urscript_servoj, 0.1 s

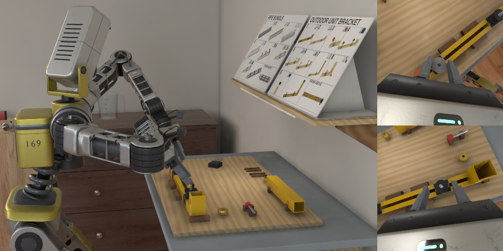R joints 86 52 -86 141 -128 96 94, 398 -174 906, 60 -8 -80, -14 -99 0, 56. L joints -50 140 44 127 -96 30 36, 414 83 899, 34 -42 -84, -77 -63 0, 36. Torso joints 319. Base. Camera 109 -1802 1431, 18 96 -21, 98 -18 -1
servoj([1.4936, 0.9036, -1.4928, 2.4590, -2.2325, 1.6813, 1.6416]) # right
rq_move(125) # right
servoj([-0.8702, 2.4492, 0.7704, 2.2184, -1.6722, 0.5208, 0.6318]) # left
rq_move(172) # left
set_torso([0.319])
set_base([0.000, 0.000, 0.0000])

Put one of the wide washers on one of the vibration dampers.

servoj([-0.8802, 2.4516, 0.7657, 2.2184, -1.6956, 0.5149, 0.6477]) # left
rq_move(255) # left
